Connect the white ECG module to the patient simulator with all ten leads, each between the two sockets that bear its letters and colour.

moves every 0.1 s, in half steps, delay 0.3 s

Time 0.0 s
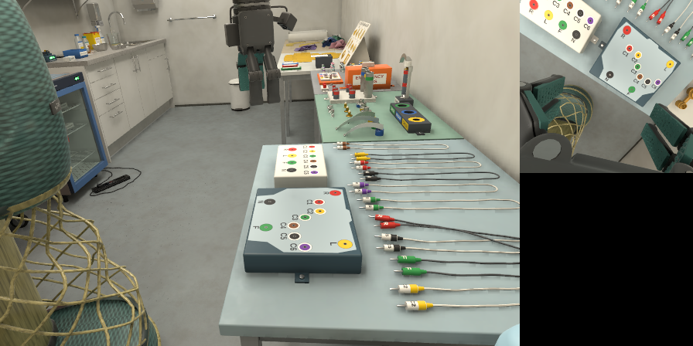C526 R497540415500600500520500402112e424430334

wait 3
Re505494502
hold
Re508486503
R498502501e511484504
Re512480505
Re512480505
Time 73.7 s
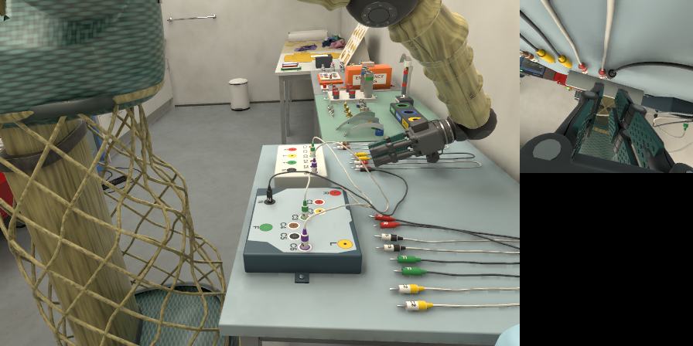C526 R571594460408535515484500401019e547497399

R497496504510496497500
R496496506516496497500
R493496508522494494500e499502480
R491496509525492492500
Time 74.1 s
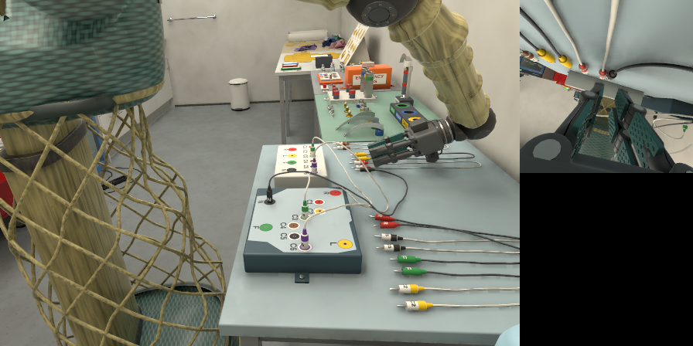C526 R570594460408536515485503401019e547497399

R491496509527492491500
R492496511527492491500
R492496511527492491500
R494496510525492492500
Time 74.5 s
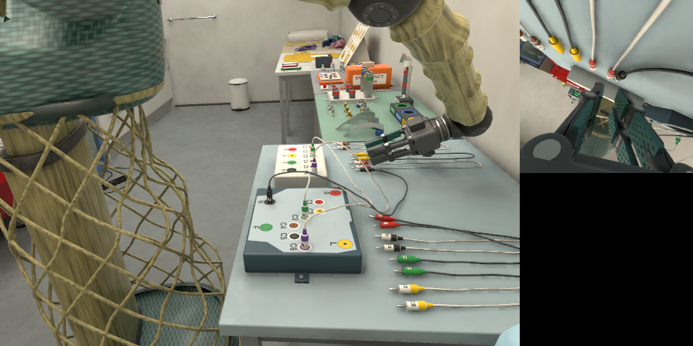C526 R569593462409538517491522403019e546496394

R495498507522492494500
R495504507518494496500
R496510506513496496500
R497512504
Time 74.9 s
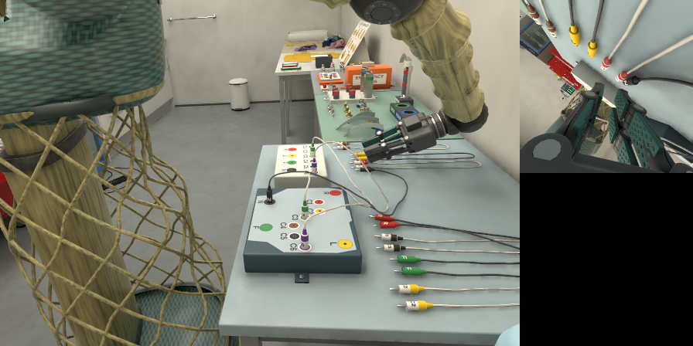C526 R567592464410540518499540408019e546496392

R498510501
R500510500
R500510500
hold
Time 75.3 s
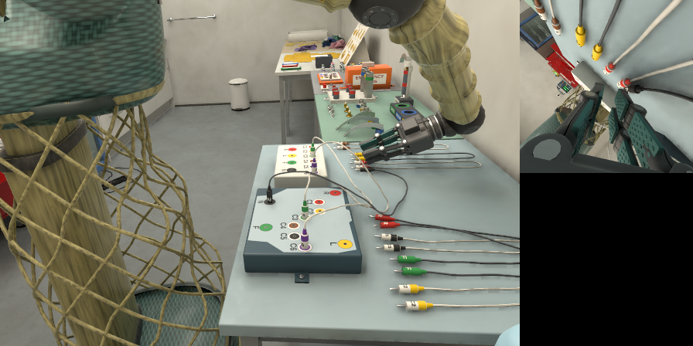C526 R567594465411541519502545411019e546498392

R499502498
R498502496
R498504496
R499506494
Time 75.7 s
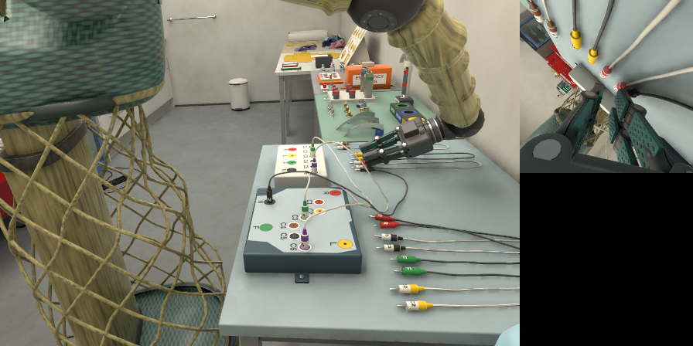C526 R567596464411541519502545411019e546498393

R497506490
R497504484
R495502480e497504481
R494500478
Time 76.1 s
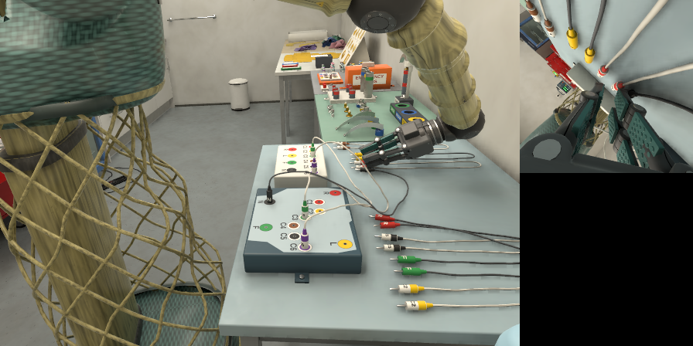C526 R567597463411541519502545411018e545499392

R495500480
R498500487
R499496498
R499484503
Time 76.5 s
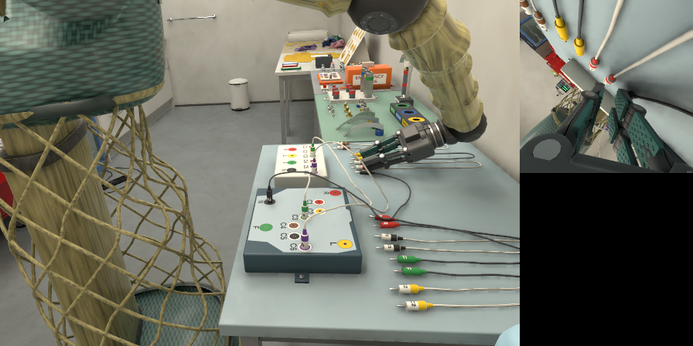C526 R566597459411541519502545411019e545498387

R500474504496502502500
R504476500488506504500
R507486496481508507500
R508496494476510510500
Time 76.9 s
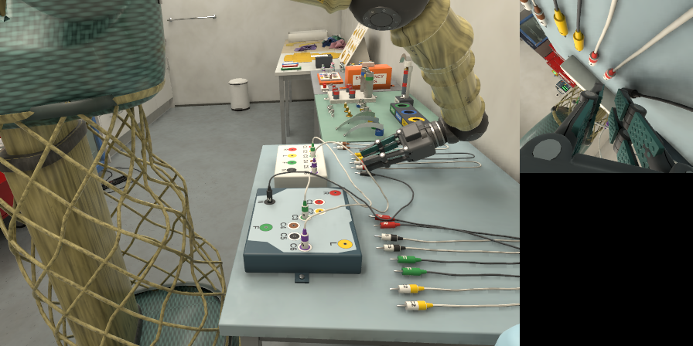C526 R566594458411541519501544410019e545496386

R509502491473512509500
R508502489473512509500
R507502488473512509500e498502505
R508502489473510509500e500508509
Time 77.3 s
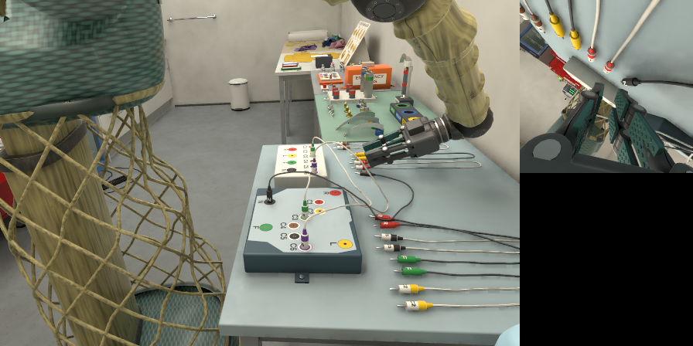C526 R567593457410538519491528404019e546495388

R507502492477510507500
R504502496480508505500
R504500494485506505500
R501502497490504503500
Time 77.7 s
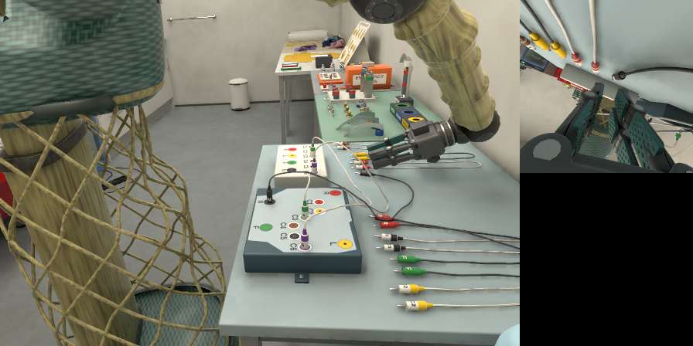C526 R569593455409536520482508402019e546496390

hold
hold
R500498500
hold
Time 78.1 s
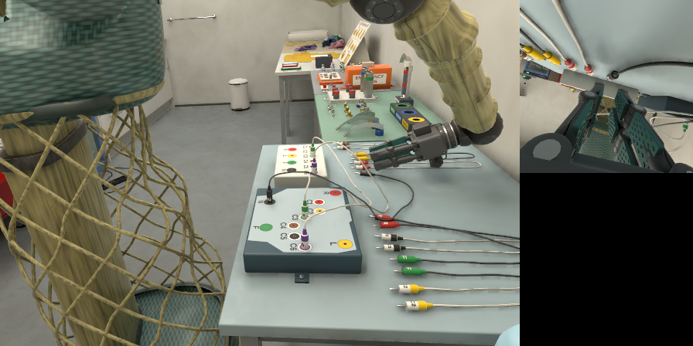C526 R570594454409536520479500402019e546495391

hold
R496504500498504501500
R490506503498510501500
R483510502500516500500
R482514500502520499500
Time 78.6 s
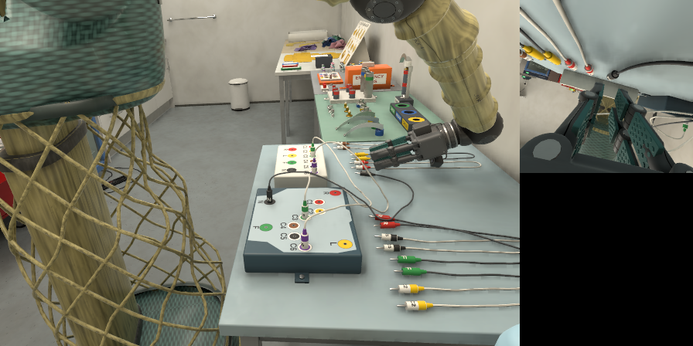C526 R570594454409536520479500402019e546495390

R487522500500516500500
R492526502500508500500
R495520503500504500500
hold
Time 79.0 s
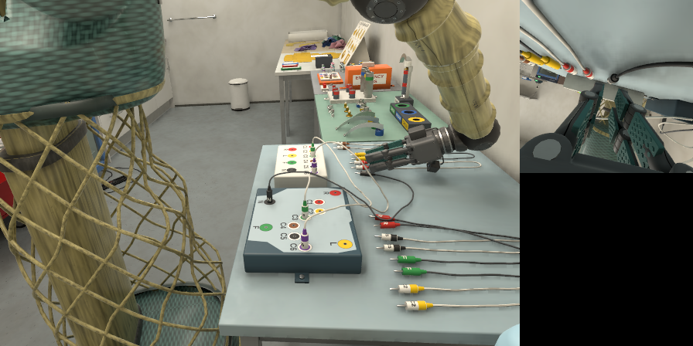C526 R566596454412536531467500406019e545496383

R500500500
R500502500
hold
R500502500500500500500
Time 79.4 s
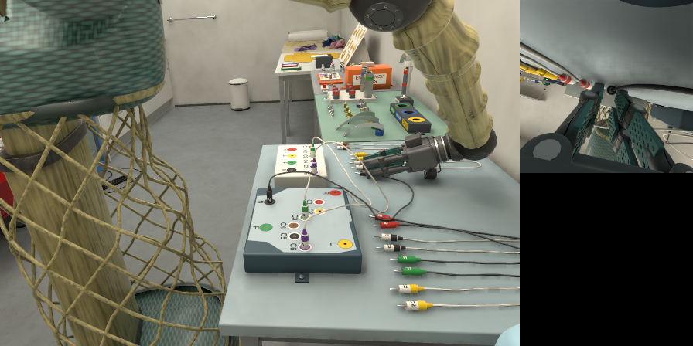C526 R566600454413536533465500406019e544498383

R500502500500500500490
R500502500500500500490
R500502500500500500491
R500500500500500500494
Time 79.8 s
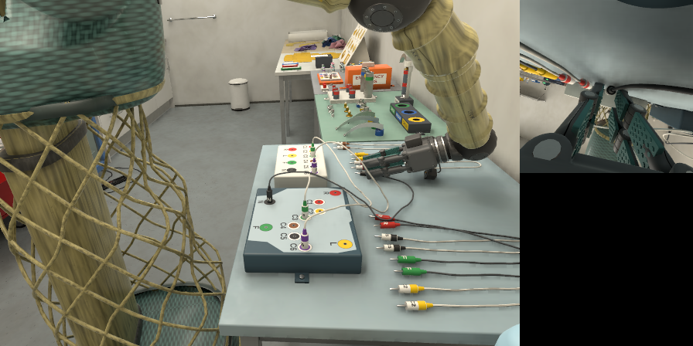C526 R566600454412535533465500406019e544498384

R500500500499500498494
R500500500499500498494
R500498500
R500486500
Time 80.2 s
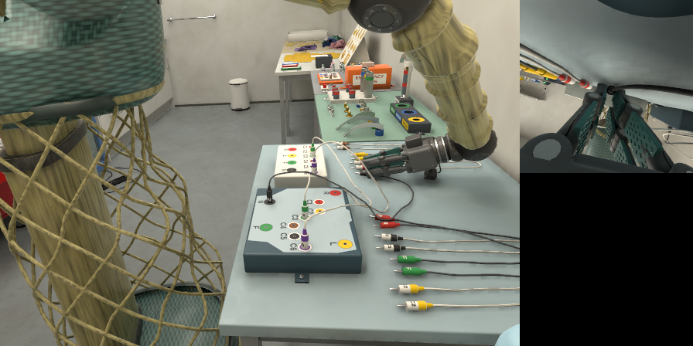C526 R566600454412535533465500406012e544498384

R498466501499500498500e500472478
R496446502495498489500e505444464
R494432501491496482500
R495424503489492477500
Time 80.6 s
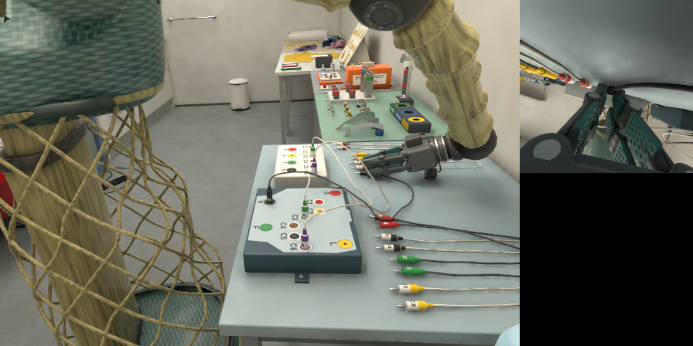C526 R566598454413536533465500406011e545495381

R493420504485486474500
R491418504482484473500
R489420505482484473500
R484426503484486472500e496402493
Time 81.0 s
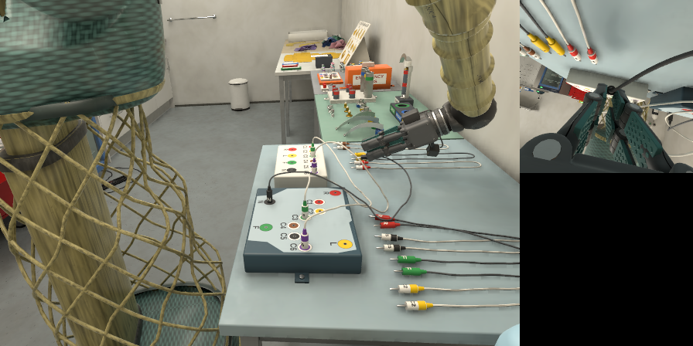C526 R565583455418550526469498405011e546473375

R474434502484488472500
R463446498486490471500
R454456498487490469500
R441468498489490468500e479408493
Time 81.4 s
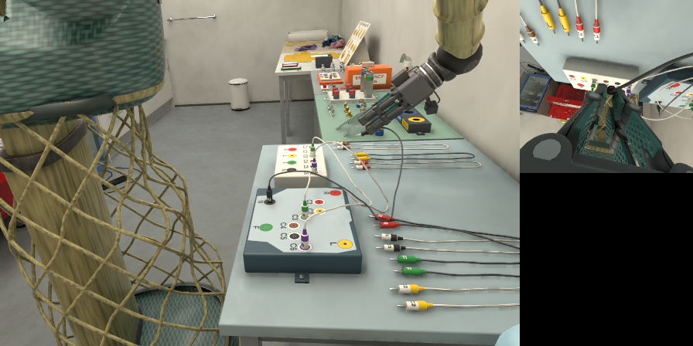C526 R561566456429569510478491403011e546450373

R428478495492492466500e476412496
R420490491494494465500e475418499
R415496491496496464500e475414512
R409502491496498464500e476412532
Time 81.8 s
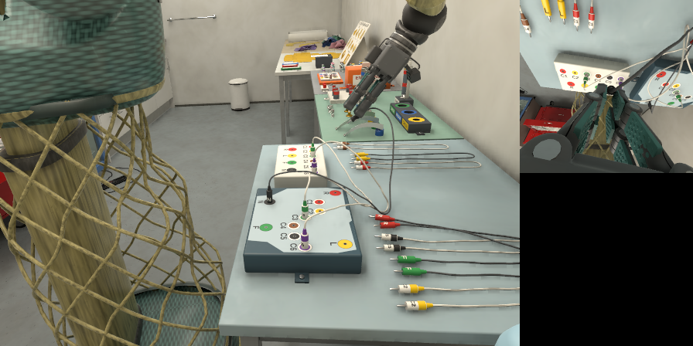C526 R550558455447585498482487402011e541429372

R410504493496502464500e476408561
R417508494497506466500e479410588
R426510494498508468500e479416615
R440516496497510472500e483438624
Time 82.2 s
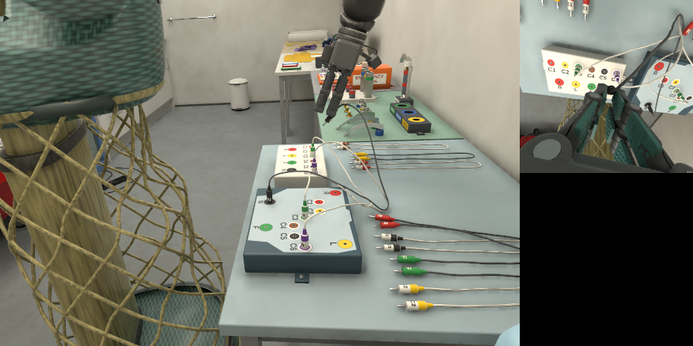C526 R531558453473596494481489402011e536410379

R452522497497512475500e497480589
R461528497497512477500e518530531
R468538498497514472500e537568511
R476550501498514468500
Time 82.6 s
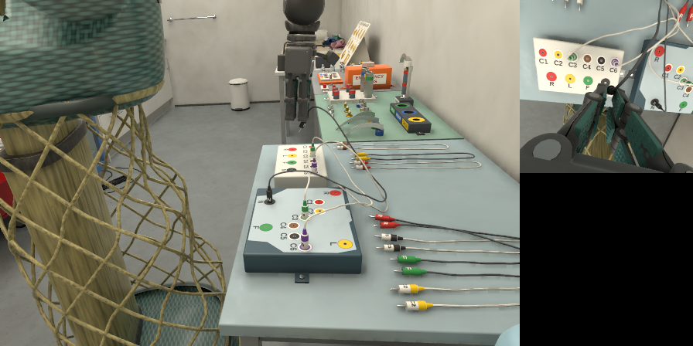C526 R516561452495600493473492404011e533397402

R485562505498514468500
R493564508495512471500
R497556508495508476500e537612524
R500544504495504480500e530602501
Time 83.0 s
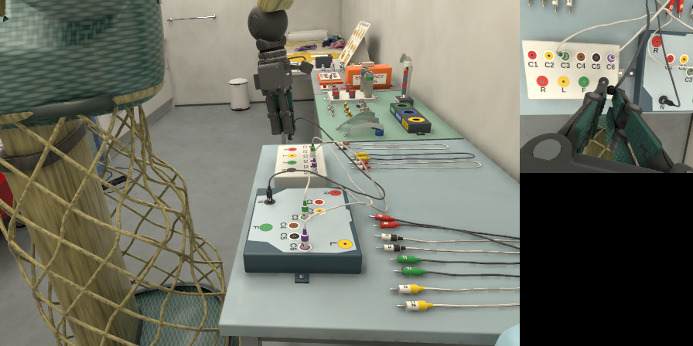C526 R509570452515598491462497407011e542416407

R501530497496502488500e518574487
R499516498497500495500e509546487
R500506500498500496500e505522491
hold
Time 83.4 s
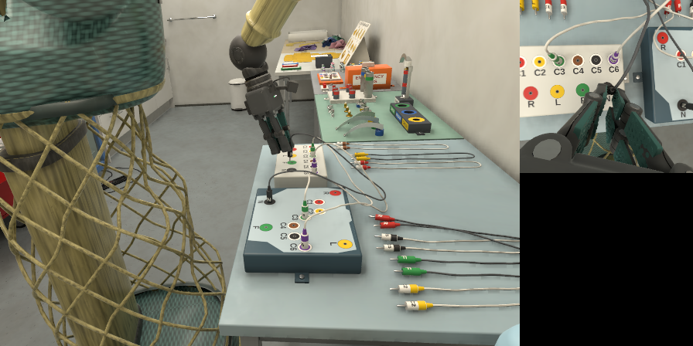C526 R508582453530594486457500410011e548436409

hold
hold
hold
R501504502e502512490
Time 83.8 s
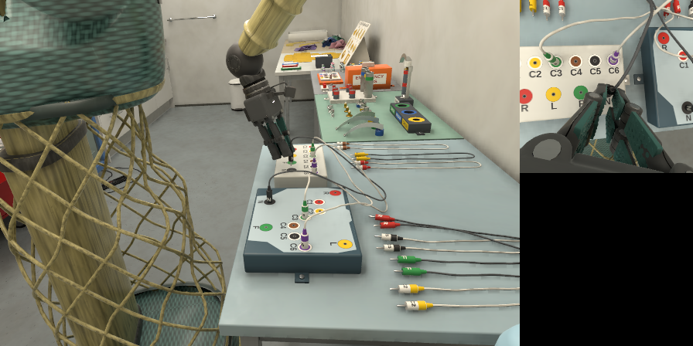C526 R508583453532593485457500410011e549439408

R501510502e505522479
R502512499e504532476
R502510499e504532471
R498510501e504530476
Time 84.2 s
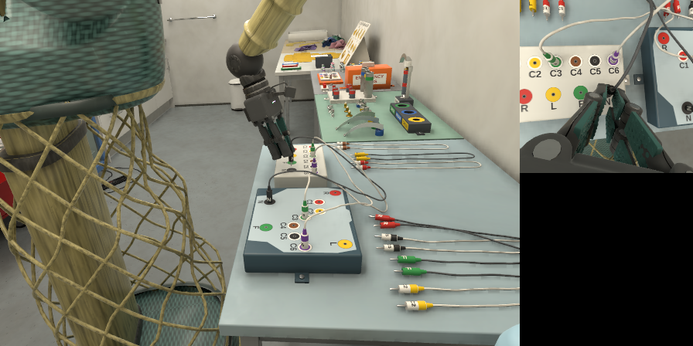C526 R508584453532594485457500410011e549441406

R498510501e503532474
R500510500e502532472
R500512500e502532472
R500512500e501530475
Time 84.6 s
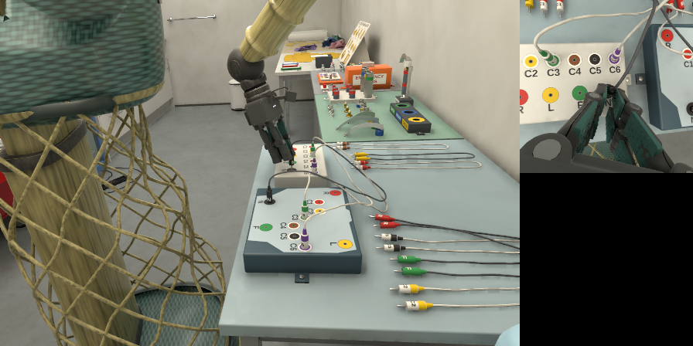C526 R508586453532594485457500410011e550448400

R500516500e500534478
R501516502e499536476
R501518502e499536471
R500520500e499534467
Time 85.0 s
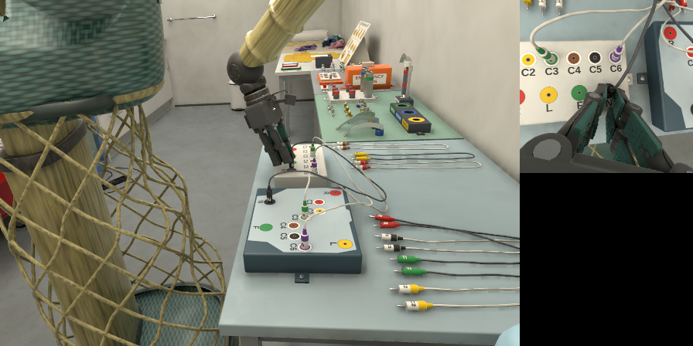C526 R508588453533593485457500410011e550455395

R500520500e498534468
R500520500e498536468
R500522500
R501500502500500500500
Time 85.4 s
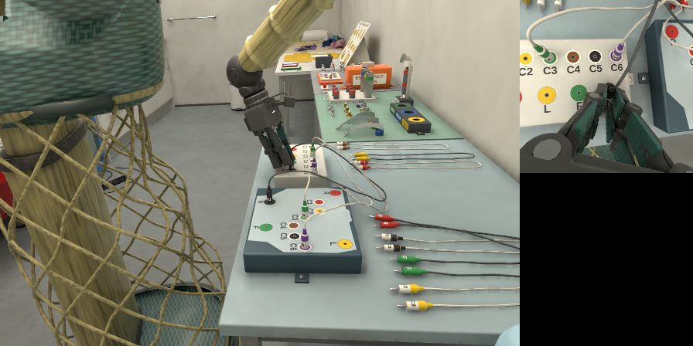C526 R508590453533593484457500410011e550461390

R501500502501500502500
hold
hold
hold
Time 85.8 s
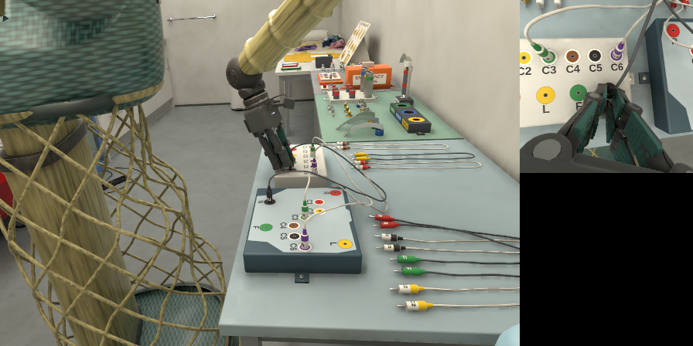C526 R508590453533593484457500410011e550463388

hold
R500500500501498502510
R500500500501498502505
hold
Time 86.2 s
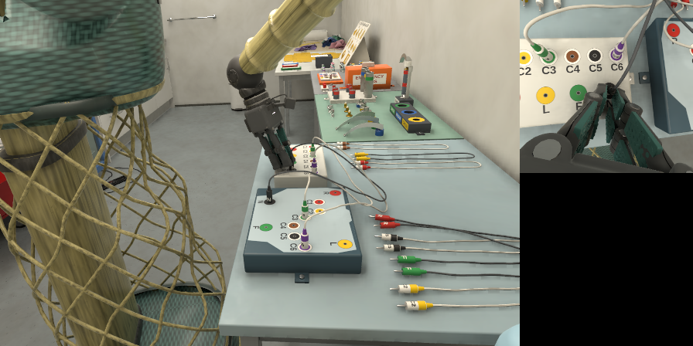C526 R508590453533593484456500410011e550463388

hold
R499500503503500501500
R500488500503500505500
R499472498503498510500
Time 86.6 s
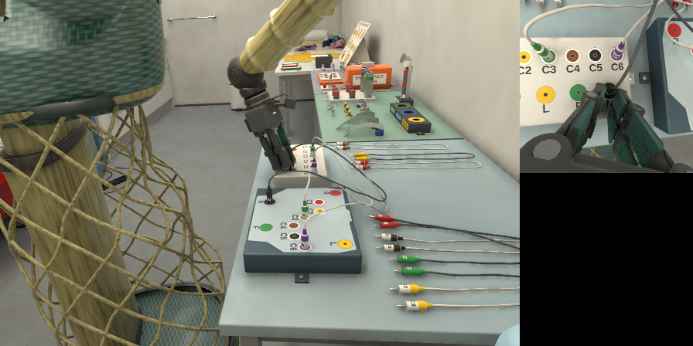C526 R508590453532593485457500410016e550462388

R499452498506496517500
R502434499510494524500
R505422497511494528500
R508418498511492532500
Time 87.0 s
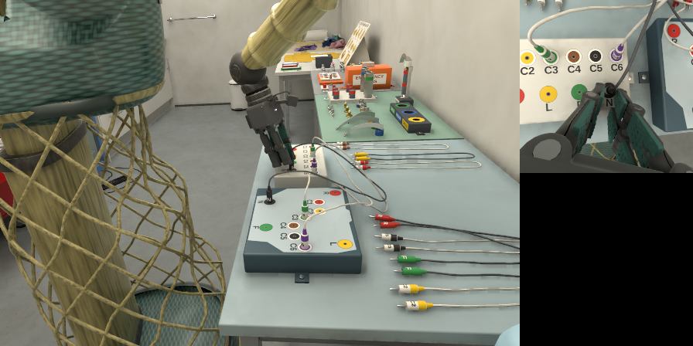C526 R508586453527595487458500409016e548455381

R519426502512492534500
R531440509513492536500
R547462515511492537500e473472453
R563480520511494535500e486506467
